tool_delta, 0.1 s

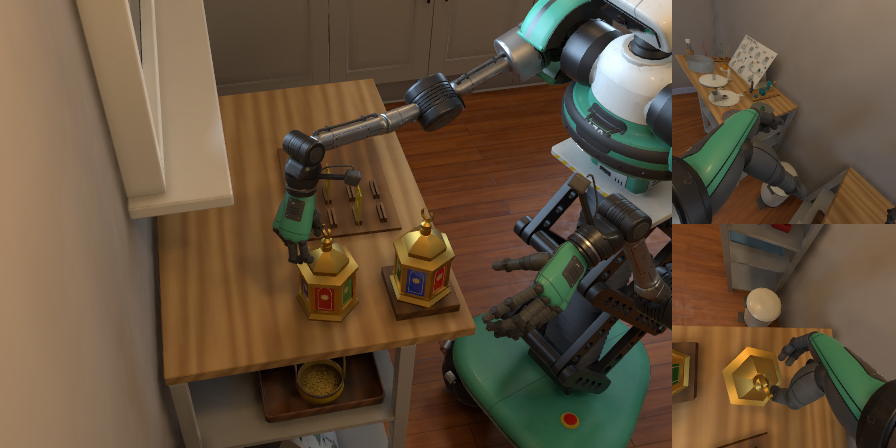R -55 1103 1081, 18 92 34, -38 38 -84, 41, tips 15 20 124, 24 76 125, 6 76 125, -10 40 66, -21 39 59. L 241 907 783, -79 58 19, 25 3 97, 96, tips 15 12 123, 21 -106 124, 4 -106 125, -13 -107 122, -28 -104 102. Base. Camera 1298, 0 70 72, 100 1 0

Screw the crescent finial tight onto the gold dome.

R512485507500498495503t499497500i500500500m500500500r500501500l500500500 L500500500 B500500500
